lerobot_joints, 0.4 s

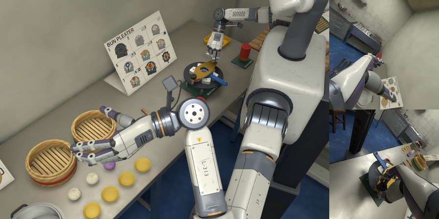R joints -1 73 -18 66 115 -85 -123, 332 -563 135, 0 0 -100, -8 100 0, 26, tips 14 24 124, 24 64 125, 7 65 125, -10 40 66, -22 39 59. L joints -2 74 46 140 36 -96 135, 438 473 667, 98 -4 -22, -3 -100 4, 96, tips 15 12 123, 21 -106 124, 4 -106 125, -13 -107 122, -28 -104 102. Torso joints 887. Base. Camera 158 839 1220, 20 -64 -74, -94 -35 4
{"right_j1.pos": -0.5, "right_j2.pos": 73.0, "right_j3.pos": -18.4, "right_j4.pos": 65.7, "right_j5.pos": 114.6, "right_j6.pos": -84.6, "right_j7.pos": -123.0, "right_grip.pos": 27, "right_thumb_x.pos": 14.5, "right_thumb_y.pos": 24.1, "right_thumb_z.pos": 124.3, "right_index_x.pos": 23.6, "right_index_y.pos": 64.3, "right_index_z.pos": 125.1, "right_middle_x.pos": 6.6, "right_middle_y.pos": 65.1, "right_middle_z.pos": 125.3, "right_ring_x.pos": -10.1, "right_ring_y.pos": 40.2, "right_ring_z.pos": 65.9, "right_little_x.pos": -21.6, "right_little_y.pos": 39.1, "right_little_z.pos": 59.2, "left_j1.pos": -1.7, "left_j2.pos": 74.1, "left_j3.pos": 45.9, "left_j4.pos": 139.9, "left_j5.pos": 36.0, "left_j6.pos": -95.9, "left_j7.pos": 134.7, "left_grip.pos": 100, "left_thumb_x.pos": 15.0, "left_thumb_y.pos": 12.0, "left_thumb_z.pos": 123.1, "left_index_x.pos": 21.1, "left_index_y.pos": -105.6, "left_index_z.pos": 124.2, "left_middle_x.pos": 4.0, "left_middle_y.pos": -106.2, "left_middle_z.pos": 125.3, "left_ring_x.pos": -12.6, "left_ring_y.pos": -106.9, "left_ring_z.pos": 121.5, "left_little_x.pos": -28.2, "left_little_y.pos": -104.4, "left_little_z.pos": 102.2, "t1.pos": 886.7, "forward.pos": 0.0, "left.pos": 0.0, "turn_left.pos": 0.0}

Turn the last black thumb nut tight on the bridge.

{"right_j1.pos": -25.6, "right_j2.pos": 80.2, "right_j3.pos": -5.9, "right_j4.pos": 72.9, "right_j5.pos": 132.8, "right_j6.pos": -62.9, "right_j7.pos": -109.7, "right_grip.pos": 7, "right_thumb_x.pos": 15.5, "right_thumb_y.pos": 36.6, "right_thumb_z.pos": 122.1, "right_index_x.pos": 22.6, "right_index_y.pos": 59.7, "right_index_z.pos": 124.1, "right_middle_x.pos": 5.6, "right_middle_y.pos": 57.6, "right_middle_z.pos": 122.8, "right_ring_x.pos": -10.0, "right_ring_y.pos": 40.1, "right_ring_z.pos": 61.2, "right_little_x.pos": -20.6, "right_little_y.pos": 39.1, "right_little_z.pos": 56.2, "left_j1.pos": -1.7, "left_j2.pos": 74.2, "left_j3.pos": 45.7, "left_j4.pos": 139.8, "left_j5.pos": 35.9, "left_j6.pos": -95.9, "left_j7.pos": 134.8, "left_grip.pos": 100, "left_thumb_x.pos": 15.0, "left_thumb_y.pos": 12.0, "left_thumb_z.pos": 123.1, "left_index_x.pos": 21.1, "left_index_y.pos": -105.6, "left_index_z.pos": 124.2, "left_middle_x.pos": 4.0, "left_middle_y.pos": -106.2, "left_middle_z.pos": 125.3, "left_ring_x.pos": -12.6, "left_ring_y.pos": -106.9, "left_ring_z.pos": 121.5, "left_little_x.pos": -28.2, "left_little_y.pos": -104.4, "left_little_z.pos": 102.2, "t1.pos": 886.8, "forward.pos": 0.1, "left.pos": 0.2, "turn_left.pos": 0.0}
